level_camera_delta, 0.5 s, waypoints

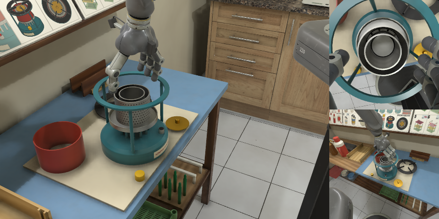R -97 460 854, -16 97 16, 68 -1 73, 113, tips 0 -69 176, 30 66 178, 0 67 178, -30 66 178. Base. Camera 716, 0 56 83, 100 0 0

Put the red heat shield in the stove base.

R422488470498486496539t500479501i500520500m500522500r500520500 B500500500
